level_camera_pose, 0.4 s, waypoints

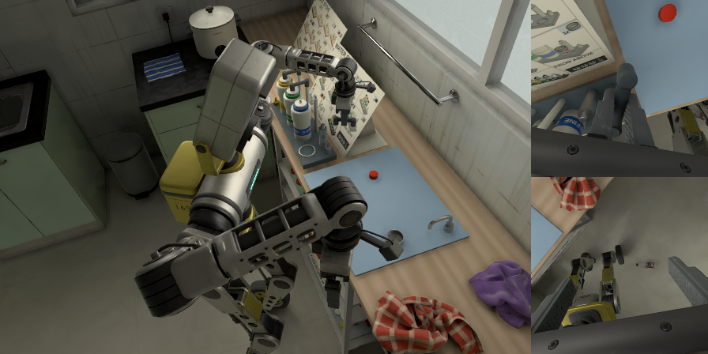R 55 679 368, 0 100 0, -26 0 -96, 110. L 170 953 1113, 1 100 0, -28 0 -96, 13. Base. Camera 1158, -9 74 67, 99 12 0
R514670342500600500474500404110 L542738528501600500472500404013 B500500500

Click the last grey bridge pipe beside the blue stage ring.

L521728556500600500517500401000
